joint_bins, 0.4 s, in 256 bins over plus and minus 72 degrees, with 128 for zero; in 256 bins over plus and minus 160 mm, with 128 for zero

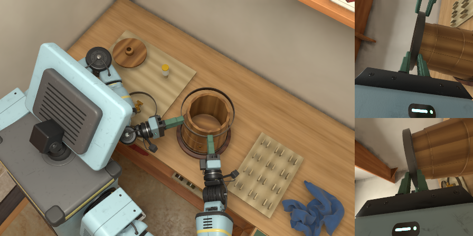R joints 81 86 -86 125 49 17 -62, 459 -259 1137, 67 74 1, 1 1 -100, 18. L joints 102 4 -107 119 -10 -90 14, 436 -128 1136, 89 -45 0, 0 -1 -100, 18. Torso joints 492. Base. Camera 108 -437 2292, 26 26 -93, 71 -70 0

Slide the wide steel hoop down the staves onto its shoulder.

118 122 125 121 135 136 112 0 122 127 119 122 119 130 134 0 127 128 128 128
